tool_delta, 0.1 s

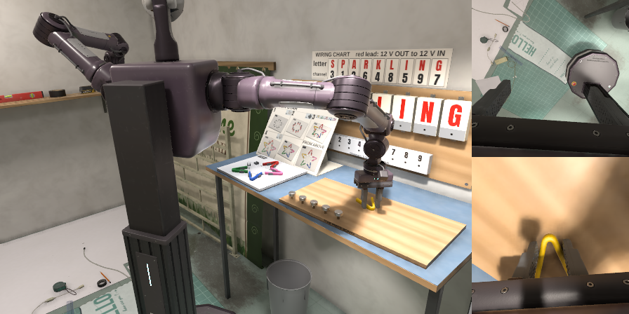R 434 543 973, 0 100 0, -100 0 1, 32. L -530 240 1438, 0 100 0, 92 0 -40, 110. Base. Camera 571, -2 33 94, 100 5 0

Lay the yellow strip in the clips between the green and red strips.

R500500490500500500492 L500500500500500500500 B500500500
